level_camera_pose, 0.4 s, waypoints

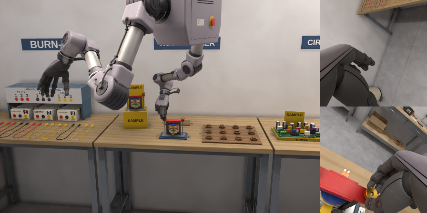R 19 567 1868, 1 100 0, -29 0 -96, 15, tips 12 31 124, 22 61 125, 5 60 125, -12 41 57, -27 38 53. L -418 272 1246, -4 95 -32, 79 -16 -59, 96, tips 15 12 123, 26 -105 124, 5 -106 125, -16 -106 122, -40 -102 103. Base. Camera 686, 0 26 97, 100 2 0
R505642717501600500471500404015t500500500i500500500m500500500r500500500l500500500 L396568561496595468579484441096t500500500i500500500m500500500r500500500l500500500 B500500500

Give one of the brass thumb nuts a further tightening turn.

R505642717501600500443501418001t508533486i499484493m500484492r500502498l500501498
